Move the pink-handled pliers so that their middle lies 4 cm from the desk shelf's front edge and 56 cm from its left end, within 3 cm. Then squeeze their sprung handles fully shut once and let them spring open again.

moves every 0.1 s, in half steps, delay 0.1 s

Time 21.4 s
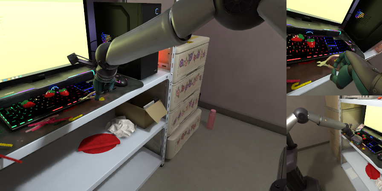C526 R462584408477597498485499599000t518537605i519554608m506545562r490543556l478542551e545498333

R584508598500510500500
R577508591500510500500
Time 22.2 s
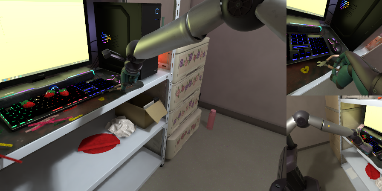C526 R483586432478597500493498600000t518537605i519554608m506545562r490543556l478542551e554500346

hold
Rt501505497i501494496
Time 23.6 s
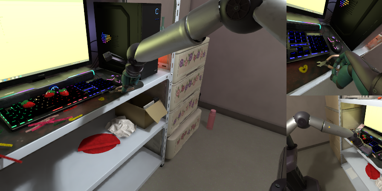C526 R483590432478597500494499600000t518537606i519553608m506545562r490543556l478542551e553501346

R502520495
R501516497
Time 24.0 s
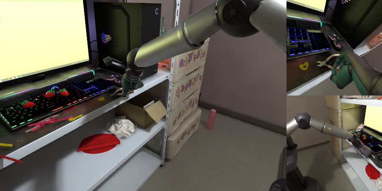C526 R483593431478597500494499600000t518537606i519553608m506545562r490543556l478542551e552503346

hold
hold
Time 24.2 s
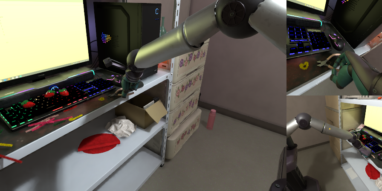C526 R483594432478597500494499600000t518537606i519553608m506545562r490543556l478542551e552503346

hold
hold
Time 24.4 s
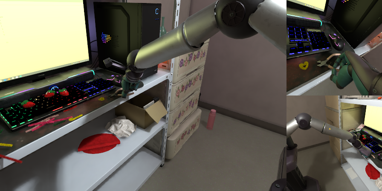C526 R483594432477597500494498600000t518537606i519553608m506545562r490543556l478542551e552503346

Rt501506497i501494496
Rt500499500i500499500
Rt500498500i500502500
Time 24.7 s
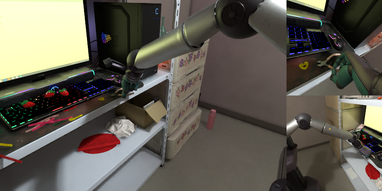C526 R483594432477597500494498600000t518537606i519553608m506545562r490543556l478542551e552503346

Rt500496500i499504500
Rt500493499i499511499m500500502r500499502l500499501
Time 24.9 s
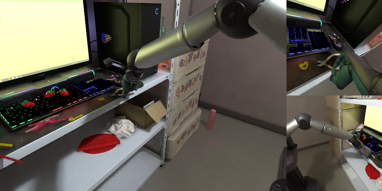C526 R483594432478597500494499600000t518535606i519554608m506545562r490543556l478542551e552503346

Rt500492500i499510499m500498507r500500504l500500503
Rt500498501i499507500m500498508r500499504l500499503
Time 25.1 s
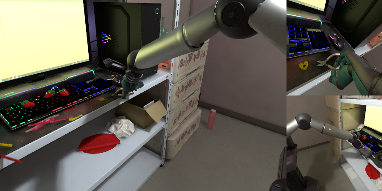C526 R483595432478597500494499600007t518531606i518561608m506545563r490543557l478541552e552503346

Rt500501501i500501501m500499507r500497504l501498506
R501496497m500500505r500497504
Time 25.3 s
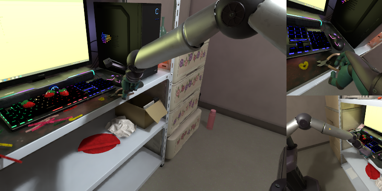C526 R483595432478597500494499600010t518529607i518565608m506543569r490542560l478541554e552503346

R501492497i500499500r500498504l500500503
R501484497502498499500m500500502r500500502l500500502
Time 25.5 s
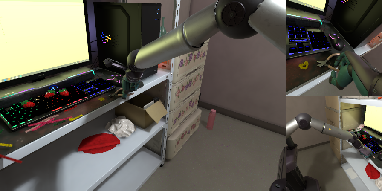C526 R483594432478597500494499600009t518530607i518564608m506543572r490540563l478539558e552503346

R502476499502496495500r500500502
R504470501507494489500
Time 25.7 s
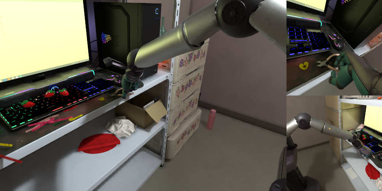C526 R483594432478597500494498600008t518530607i518564608m506543573r490540564l478540558e552503346

R505468502508490482500r500500502
R507466502512486474500r500501501
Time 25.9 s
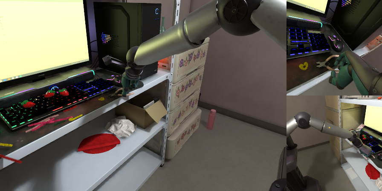C526 R484591432481598502492497600008t518530607i518564608m506543574r490540565l478539559e553502345

R508466504515484469500
R508468504517482464500
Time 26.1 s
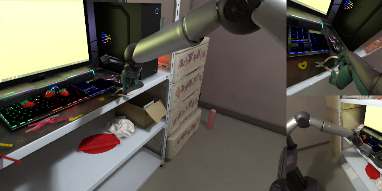C526 R484588432488599504487494599008t518530607i518564608m506543574r490540566l478539559e552501344

R510470503516480462500
R510472503518480462500
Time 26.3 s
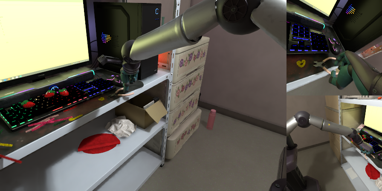C526 R485586433498600508481491598008t518530607i518564608m506543574r490540566l478539559e551501343

R510470503518480462500
R510472503517482464500
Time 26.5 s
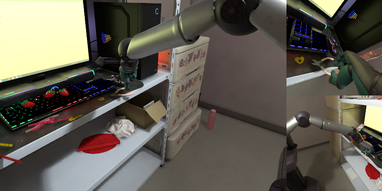C526 R486583434509599513474489596008t518530607i518564608m506543574r490540566l478539559e550501342

R510474503514484467500
R509480501512486474500
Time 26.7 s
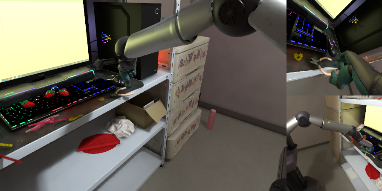C526 R487581434518597519468488594008t518530607i518564608m506543574r490540566l478539559e548501340

R507486502510490480500
R504490501506492487500
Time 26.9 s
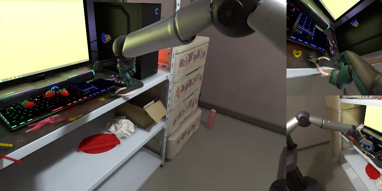C526 R488580435524594523463487592008t518530607i518564608m506543574r490540566l478539559e548502339

hold
hold
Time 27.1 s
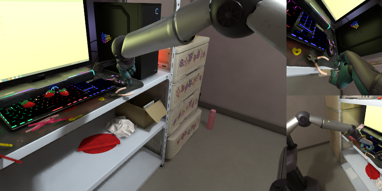C526 R489579435528593525461487591008t518530607i518564608m506543574r490540566l478539559e547502339

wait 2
Rt500499501i500501502
Rt500494508i498509511
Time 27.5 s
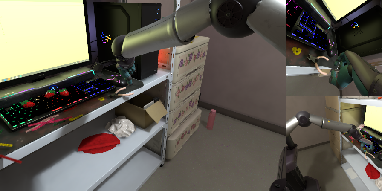C526 R489579435528593525460487591008t518530607i518564608m506543574r490540566l478539559e547502339

Rt501479517i497525517
Rt500466515i498533512m500500501
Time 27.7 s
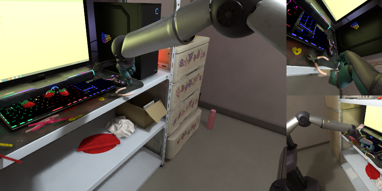C526 R489579435528593525460487591016t518526612i516570617m506543574r490540566l478539559e547502339

Rt498469508i500526504
Rt498480500
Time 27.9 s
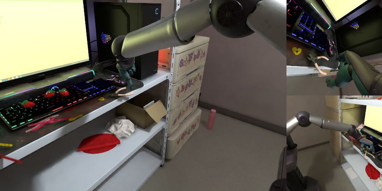C526 R489579435528593525460487591052t518503625i515595625m506543574r490540566l478539559e547502339

Rt498491498i501507498
Rt499496499i500504499
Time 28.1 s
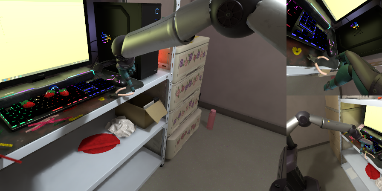C526 R489579435528593525460487591065t516492624i515602625m506543575r490540566l478539559e547502339

hold
hold
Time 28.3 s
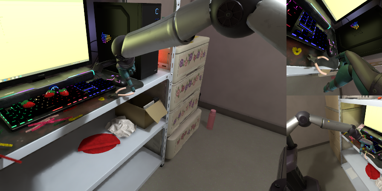C526 R489579435528593525460487591071t515488623i515606624m506543575r490540566l478539559e547502339

hold
R501500497503498497500t500511501i500488502
R499502498504496492500
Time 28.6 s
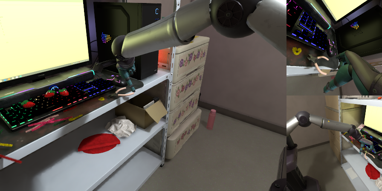C526 R489579435528593525460487591071t515488623i515606624m506543575r490540566l478539559e547502339

R496504499508494487500t500507501i500493501
R494506502510490480500
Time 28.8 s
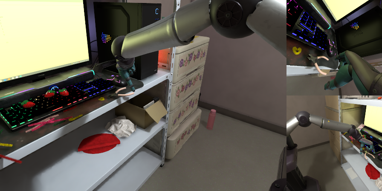C526 R489579435529592526459487590058t515497624i515596626m506543575r490540566l478539559e547502338

R491510503512486474500t500507501i500493501m500500499r500500499
R491512503515482469500t500502500i500499500m500501500r500499500
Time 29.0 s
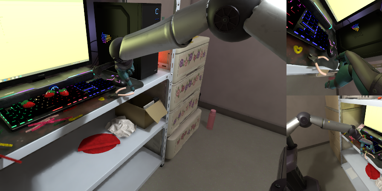C526 R488579435532591528458487590056t515498625i515595626m506543575r490540566l478539559e545504338

R489514504516482467500t500509501i500491501m500500499r500500499l501500499
R489514504517480464500t500497499i500503499m500500501r500500501l501500500
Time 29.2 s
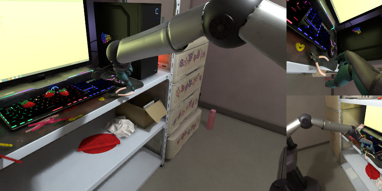C526 R488580436539586534451488587050t515502625i515591626m506543574r490540566l478539559e544507338

R491516503517480464500t500508500i500492500m500500499r500501499l501500499
R489516504517480464500t500495499i500505499m500500501r500500501l500500501
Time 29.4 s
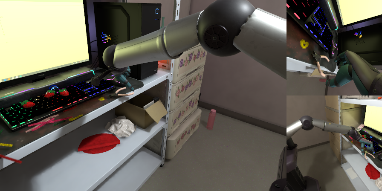C526 R487581436544581538447489584047t515504625i515589627m506544574r490540565l479539559e542511337

R489516504518482466500t500496499
R493518505516482469500
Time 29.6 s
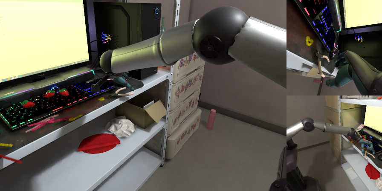C526 R486582437551573546440491579045t515505625i515587626m506544574r490540565l479539559e540514336

R494518502514486474500
R496516501510488480500m500500499
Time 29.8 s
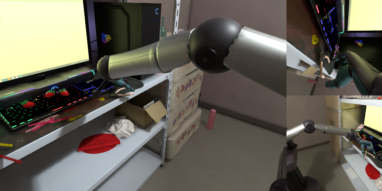C526 R485584438555565552435494576053t515500624i515593626m506543575r490540566l479539560e539519336

R498514501506492487500
R500512500
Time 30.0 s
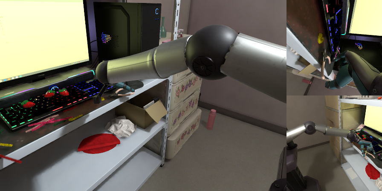C526 R484585439557560556432496573054t515500624i515593626m506544575r490540566l479539560e538521335

hold
hold
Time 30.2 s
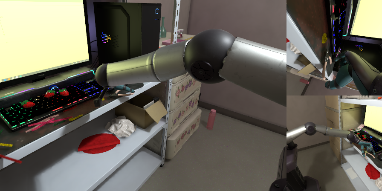C526 R484586439558558558431497572054t515500624i515593626m506544574r490540566l479539560e537523335

hold
R504502499t500497500i500503500
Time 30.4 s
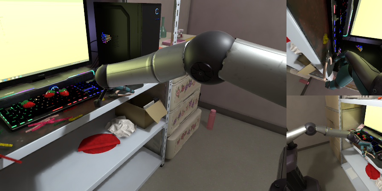C526 R484587439558557558430497572054t515500624i515593626m506543574r490540566l479539560e537523335

R504504499
R504510499
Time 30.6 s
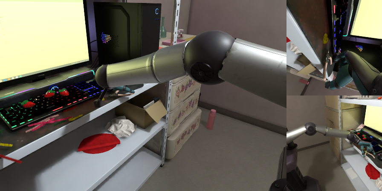C526 R484587439558557558430497572056t515498624i515595625m506543574r490540566l479539560e537523335

R502514499
R502516499
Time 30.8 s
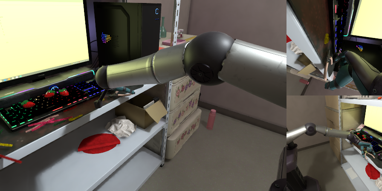C526 R484587439558557558430497572058t515497624i515596625m506543574r490540566l479539560e537523335

R502516499
R504512499
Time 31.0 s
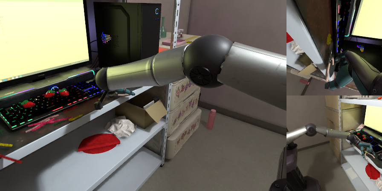C526 R484589439558557558431497572058t515497624i515596625m506543574r490540566l479539560e537525335

R504508499
hold
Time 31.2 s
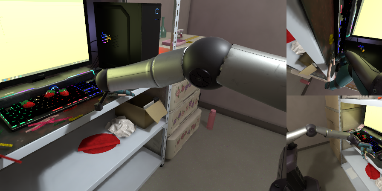C526 R484590439558557558431497572058t515497624i515596625m506543574r490540566l479539560e537526335

R501502497
hold
